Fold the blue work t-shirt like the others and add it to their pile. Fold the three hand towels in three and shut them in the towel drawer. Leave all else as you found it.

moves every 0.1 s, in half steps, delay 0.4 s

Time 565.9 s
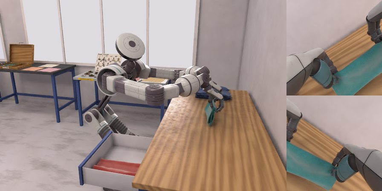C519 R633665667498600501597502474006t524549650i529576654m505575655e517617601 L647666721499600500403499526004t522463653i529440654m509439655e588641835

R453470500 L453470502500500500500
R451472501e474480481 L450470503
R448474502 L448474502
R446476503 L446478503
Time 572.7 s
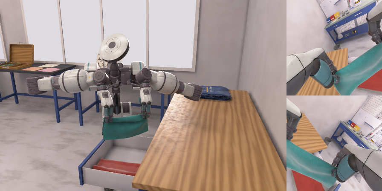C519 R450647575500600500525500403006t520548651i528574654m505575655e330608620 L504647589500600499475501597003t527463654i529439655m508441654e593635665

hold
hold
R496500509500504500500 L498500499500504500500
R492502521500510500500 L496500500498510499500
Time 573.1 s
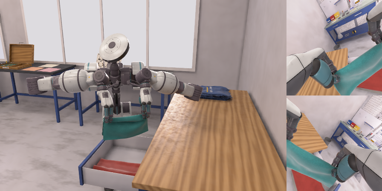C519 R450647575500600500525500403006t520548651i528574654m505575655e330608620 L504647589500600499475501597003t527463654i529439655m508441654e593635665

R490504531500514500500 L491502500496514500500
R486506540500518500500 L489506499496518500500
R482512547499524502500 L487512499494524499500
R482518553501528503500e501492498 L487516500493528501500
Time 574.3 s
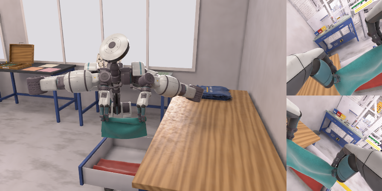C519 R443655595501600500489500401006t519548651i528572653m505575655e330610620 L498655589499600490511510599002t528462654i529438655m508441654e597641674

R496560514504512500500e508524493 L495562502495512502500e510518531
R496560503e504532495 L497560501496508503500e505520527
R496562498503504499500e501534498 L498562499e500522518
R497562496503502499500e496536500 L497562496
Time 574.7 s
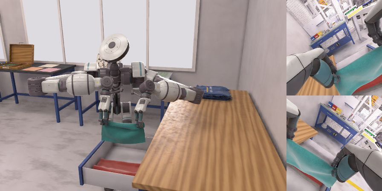C519 R441667603501600502478502402006t519548651i528572653m505575655e332611619 L495667590497599485521515597002t529462653i529438655m508441654e600646681

R496560494504500500500e495534502 L498562495
R497560492e495536502 L499560493
R497556488503500499500e496530503 L497556488503500499500
R495552482504500497500e490528507 L495552482505500498500
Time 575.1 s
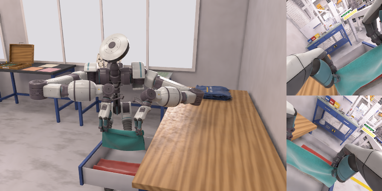C519 R440680604501600505474505404005t519547651i528572653m505575655e332618618 L494680589496599484526517595002t529462653i529438655m508441654e600651685

R490548469505502498500e488522507 L492548470508500497500
R488544459505502498500 L490542456510500498500
R487540452505500498500 L488540450512500497500
R486540449505500498500e486530511 L488540450513500495500
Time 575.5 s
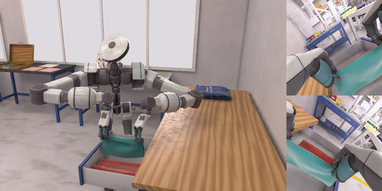C519 R440693601502600508474508404006t519547651i528571653m505575655e331625619 L493693587496599485526515595002t529462653i529438655m508441654e598656684

R486536449505500498500e486530511 L486536449515500496500
R485534451506500496500e489522510 L487534448518500495500
R486534449506500496500e490512507 L487534448518500495500
R487534452505502498500 L486534449518500495500
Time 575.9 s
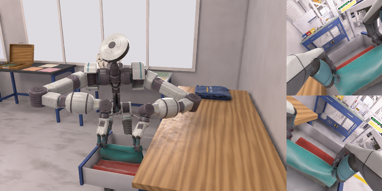C519 R437703592502599512474513404006t519547651i528571653m505575655e329630621 L491703578498600494526506596002t529462653i529438655m508442654e591661674

R489532457505502498500 L488530455516500494500
R491528463506500496500 L491528463516500494500
R492524470 L492526470513500495500
R493520477504500497500 L494520475512500497500
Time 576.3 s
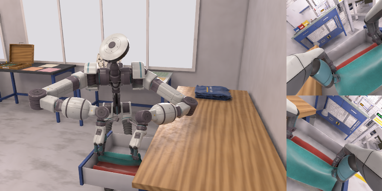C519 R434711582504598518474518405006t519547651i528571653m505574654e328634622 L488711568502600508526492596002t529462654i529438655m508442653e581663662

R495516482 L496516480510500498500
R497510488503502499500m501487495 L497512488505500498500
R499504493 L498506495
hold
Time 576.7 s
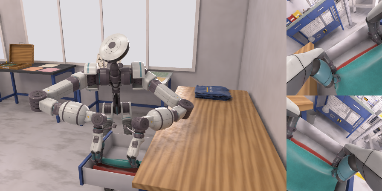C519 R432717575505597522475522406006t519547651i528571653m505574654e328636622 L486717560505598519525480595002t529463654i529439655m508442653e573664654

Ri501482493
R499500502t506530487
hold
Ri499482492m501487494
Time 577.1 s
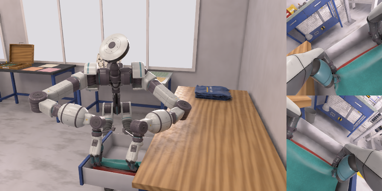C519 R432719572506597524474524406005t520547652i528571653m506574655e328637622 L485719558506597523525476594002t529463654i529439654m508442653e571664652

hold
Lt497463486
Rt504525490i499486494m500490495 Lt496468489i499519492m499505497
Rt502506497i499500499m499501498 Lt494486496i500499499m499489501
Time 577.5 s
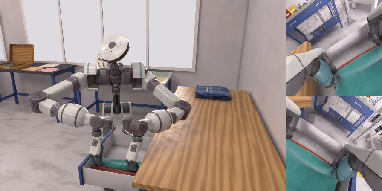C519 R432719572506597523474524406005t521546652i531570653m507574655e328637622 L485719558506597523525476594002t529463654i529439654m508442653e571664652

Rt501487501i499514501m499512500 Lt493505499i500479501m498472503
Rt500481501i499518501m500514500 Lt493512500i500476501m498477502
Rt500479501i500517501m500513500 Lt495515500i500478499m498482499
Rt500489501i500508501m500506500 L500500500t498509500m499490499
Rt500497500i500501500m500501500 Lt499502500i500496499m500495500
R500500500500498500500t500501500 Li500500499
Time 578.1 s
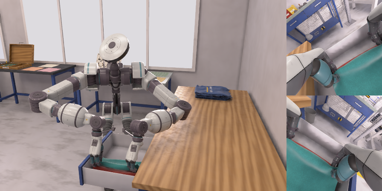C519 R432719572506597523474524406020t522540652i530579654m506582654e328637622 L485719558506597523525476594018t524463653i530426656m507423655e571664652

Li500501500
Li500501500
L501500498
R501498498 L501498498
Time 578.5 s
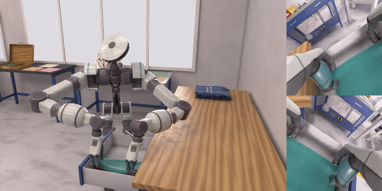C519 R432719572506597523474524406044t521525653i530590655m506590654e328637622 L485719558506597523525476594044t521474653i530410655m505411654e571664652

R500496496 L499496497
R500496496 L499496497
R499496497 L499496497
R499496497 L499496497e500490496
R499496497 L500496496
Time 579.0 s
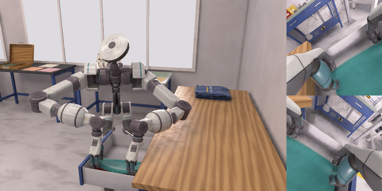C519 R432719572506597523475524406043t521526653i530590654m506590654e328637622 L485719558506597523525476594043t521474653i530411654m506411655e570664652

R499496497 L500496496
R499496497 L499498497
R499496497 L499496497
R499496497 L499496497
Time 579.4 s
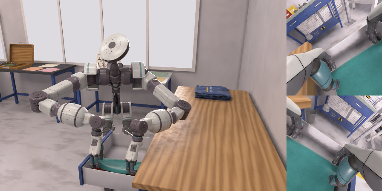C519 R432718571506597523475524406043t521526653i530590654m506590654e328637622 L485718557506597523525476594043t521474653i530411654m506411655e570662651

R499496497 L499496497
L501498498
hold
R501500498
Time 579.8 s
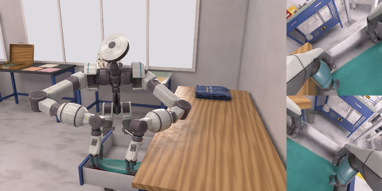C519 R431717571506597523475524406043t521526653i530590654m506590654e328636622 L485717556506597523525476594043t521474653i530411654m506411655e570662650

hold
hold
hold
R500488500e498490499 L500488500
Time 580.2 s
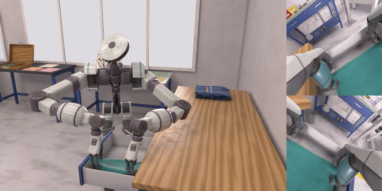C519 R431717570506597523475524406043t521526653i530590654m506590654e328636622 L485716556506597523525476594043t521474653i530411654m506411655e570662650

R500472500497500501500e496478498 L499474497
R500456500495500502500 L499458497497500501500
R500448500495498502500 L498448499495500502500
R499442497493498501500 L499438497495500502500
R499440497490496502500e490468502 L498438499495500502500
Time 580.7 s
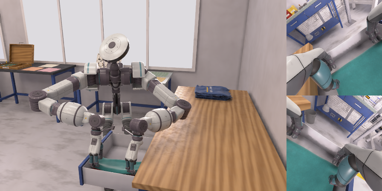C519 R431715570506597523475524406043t521526653i530590654m506590654e328635622 L485715556506597523525476594043t521474653i530411654m506411655e570662650

R493444497486488502500 L499444502
R487450499482482500500 L501450503496500500500e508476497
R480454500480478500500 L502452501496498500500e509476500
R473458501480478500500 L501458503497498501500e508482502
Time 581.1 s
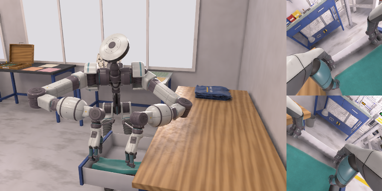C519 R431701570505598517477517404043t521526653i530590654m506590654e326628622 L485701555505598519525480595043t521474653i530411654m506411655e572657649

R467462500480478500500 L502462505497498501500
R462466500480478500500 L504464506497498501500
R461470504480478500500 L504466506496498500500
R460474506480478500500 L504468506496498500500
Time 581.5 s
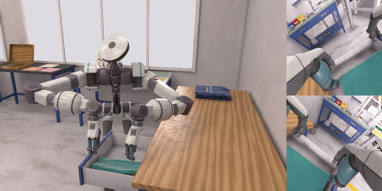C519 R428692569502600504490505401043t521526653i530590654m506590654e320624626 L485692556504599516525483595043t521474653i530411654m506411655e573654649

R460480506481478498500 L504472506497498501500
R461486504481478498500 L504474506497500501500
R464494507482478496500e446502563 L504478506497500501500
R467500509483478494500 L505480504497498501500
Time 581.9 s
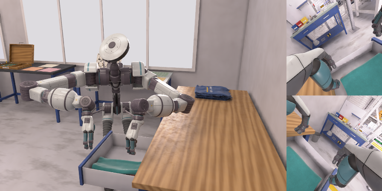C519 R419684569503599487509487401043t521526653i530590654m506590654e305622639 L486684557503599513523487596043t521474653i530411654m506411655e575650650

R466504511485476491500 L505480504497498501500
R462510511485476489500 L505480504497498501500
R462512511485476489500 L504484506497498501500
R462516511485476489500 L504486506498498499500
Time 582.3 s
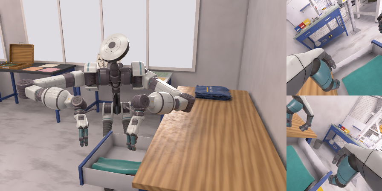C519 R411682570508596474525473407043t521526653i530590654m506590654e294623652 L487679558502599511522489597043t521474653i530411654m506411655e577649651

R462518511485476489500 L505486504498498499500e507488503
R460520510486476487500 L505486504497498501500
R463524509486476487500 L506488505
R464526507487476490500 L506488505498498499500
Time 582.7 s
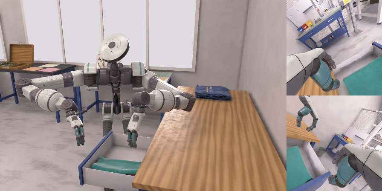C519 R404684572519592466539461417043t521526653i530590654m506590654e283626669 L488675559502600508521491597043t521474653i530411654m506411655e578648652

R471526506489478490500 L505490503498498499500
R479522503489482490500 L505492504499498502500
R481520502491484491500 L505494504
R488516503494488495500 L503494504
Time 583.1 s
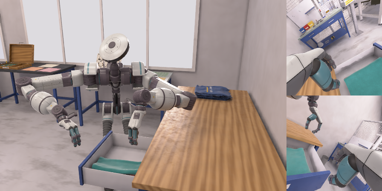C519 R396688574533586461550449430043t521526653i530590654m506590654e278627682 L489672560502600506520493598043t521474653i530411654m506411655e580646653

R493512501495492496500 L502496501498500499500
R496510500497494496500 L502496501
R496512500497494496500
R497508501495492496500 L502496501
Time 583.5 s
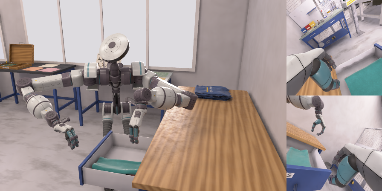C519 R392692575541582460555442439043t521526653i530590654m506589654e277630686 L490670561501600506519494598043t521474653i530411654m506411655e581646654

R495510502495492496500 L504496502500498500500
R493512501495492497500 L504496502
R494516499494490495500e506544511 L503496504
R494520499492488494500e507552514 L503494504497500501500
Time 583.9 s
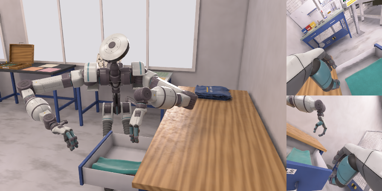C519 R392694575546579460557439445043t521526653i530590654m506590654e276637689 L490669561501600505519495598043t521474653i530411654m506411655e581645654

R496528500493486492500 L504492502497498501500
R498538499492486489500 L505492503
R505552498491486487500 L506490505498498499500
R510568498492486485500 L506490505497498501500
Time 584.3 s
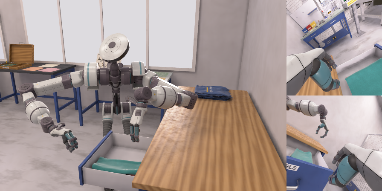C519 R391697576551576460558435451043t521526653i530590654m506590654e277642691 L491669562501600505518495598043t521474653i530411654m506411655e582645655

R514574498493486486500 L506490505497498501500
R516574499494488489500 L507494503
R519568498493490490500 L507494503498498499500
R519560498495490491500 L505494503
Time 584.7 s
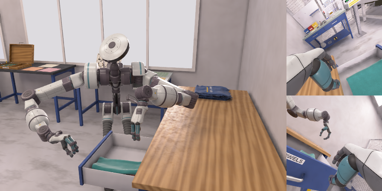C519 R392708575563567461557426464043t521526653i530590654m506590654e282661693 L492666563500600502516498599043t521474653i530411654m506411655e583644656

R516550499496492494500 L504496502499498502500
R512538499498494495500 L504498502
R509526500497496496500 L504498502
R505512498
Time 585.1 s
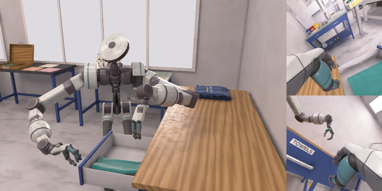C519 R396722575571560464553420472043t521526653i530590654m506589654e290677691 L493665564501600501515499599043t521474653i530411654m506411655e584644657

hold
hold
hold
hold
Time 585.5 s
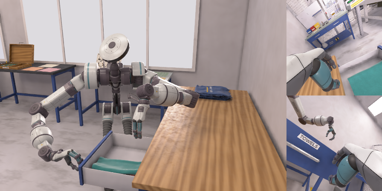C519 R398728575574557465552418476043t521526653i530590654m506589654e293682690 L494664564500600501514499599043t521474653i530411654m506411655e585644658

R503500499
R505500498
R508500497
R511500496
R512500497
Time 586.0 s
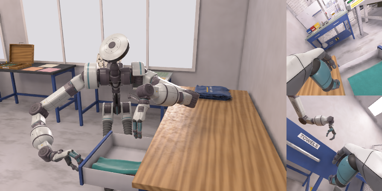C519 R398728575574557465552418476043t521526653i530590654m506589654e294682689 L494664564500600501514499599043t521474653i530411654m506411655e585644658

R515500496 L500500500498500499500
R518500495
R518500495
R520500496
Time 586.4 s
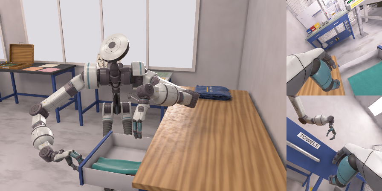C519 R400728574574557465552418476043t521526653i530590654m506590654e295683688 L494664564500600501514499599043t521474653i530411654m506411655e585644658

R525500494
R529502494i500502501
R532502493
R533500491i500503501
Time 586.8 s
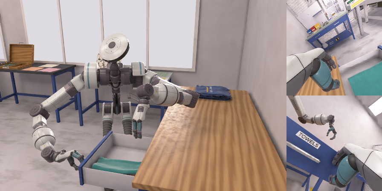C519 R403728573574557465552418476042t521526653i530588654m506589654e296684687 L494664564500600500514500599043t521474653i530411654m506411655e585644658

R533500491
R535502492i501504501
R536500490i501504501
R537500491i501504501
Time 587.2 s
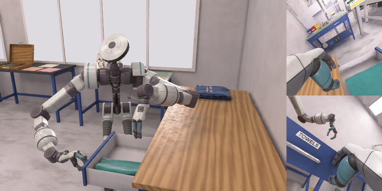C519 R410728571574557465552418476042t521526653i530587654m506590654e299687684 L494664564500600500514500599043t521474653i530411654m506411655e585644658

R537500491
R537500491i500505500
R537500491i500505500
R535500492
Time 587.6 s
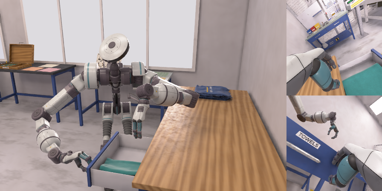C519 R416728570574557465552418476042t521526653i530587655m506590654e301689682 L494664564500600500514500599043t521474653i530411654m506411655e585644658

R535500492
R537498491i500505501
R537498491
R536500490
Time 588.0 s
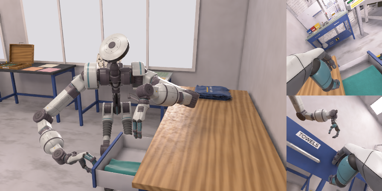C519 R424729568574557465552418476042t521526653i530588654m506589654e305692678 L494664564500600500514500599043t521474653i530411654m506411655e585644658

R537500491
R537500491
R536498490
R535498492
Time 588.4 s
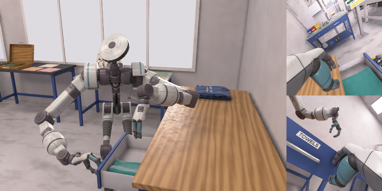C519 R431729566574557465552418476043t521526653i530589655m506589654e309694674 L494664564500600500514500599043t521474653i530411654m506411655e585644658

R535500492
R536502490
R537500491
R536500490
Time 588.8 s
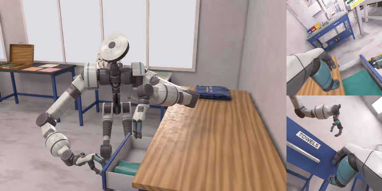C519 R440728563574557465552418476043t521526653i530590655m506590654e315696670 L494664564500600500514500599043t521474653i530411654m506411655e585644658

R536500490i500503500
R537500491
R535500492
R535500492i500503501
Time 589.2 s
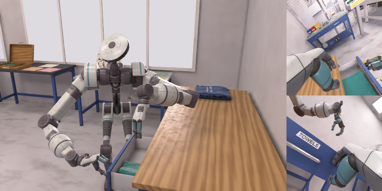C519 R447728561574557465552418476043t521526653i530590655m506589654e320698666 L494664564500600500514500599043t521474653i530411654m506411655e585644658

R536500490i500503501
R537500491502500501500i500503501
R537500491
R536500490500500500500
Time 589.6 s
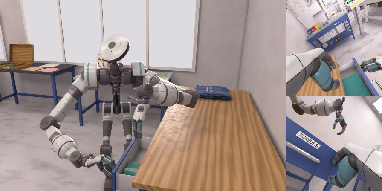C519 R455728559574557465552418476043t521526653i530589654m506590654e325700662 L494664564500600500514500599043t521474653i530411654m506411655e585644658

R535502492
R535502492
R536500490
R537500491
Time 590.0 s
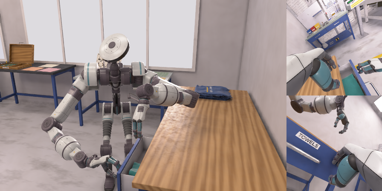C519 R462728557574557466552418475043t521526653i530589655m506589654e330700658 L494664564500600500514500599043t521474653i530411654m506411655e585644658

R536500490i501503500
R536500490
R536500490
R535502492
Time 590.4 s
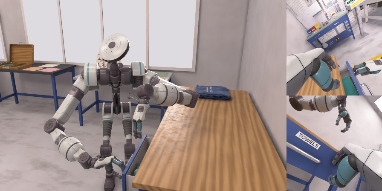C519 R470728555574557466552418475043t521526653i529589655m506589654e336702655 L494664564500600500514500599043t521474653i530411654m506411655e585644658

R533502491
R530500492
R527500495
R522500495
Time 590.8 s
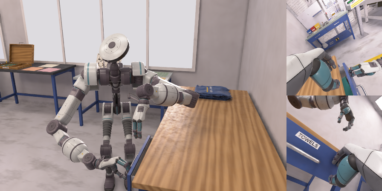C519 R476728553574557466552418475043t521526653i530589654m506589654e340702652 L494664564500600500514500599043t521474653i530411654m506411655e585644658

R518500495
R515500496i500503501
R512500497
R510500498
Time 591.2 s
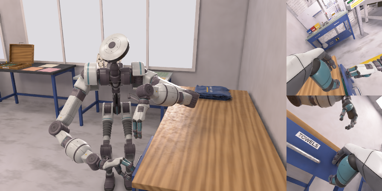C519 R483728552574557466552418475043t521526653i530589654m506589654e346703649 L494664564500600500514500599043t521474653i530411654m506411655e585644658

Ri499503500
R503502499i499504500
hold
hold
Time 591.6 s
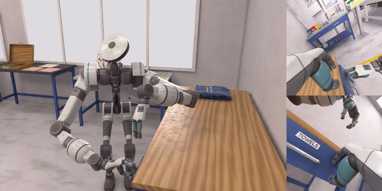C519 R485728551574557466552418475043t521526653i530589655m506589654e348703648 L494664564500600500514500599043t521474653i530411654m506411655e585644658

hold
R503502499
R505502498i501503501
R508502497
R508502497
R510502498
